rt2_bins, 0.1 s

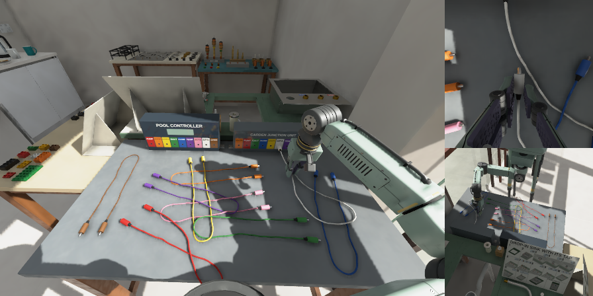R 685 -249 54, 20 -1 -98, -7 -100 0, 13. Base. Camera 241 2 517, 77 2 -63, 2 -100 0

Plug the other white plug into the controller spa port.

0 132 145 135 128 128 128 254 128 128 128
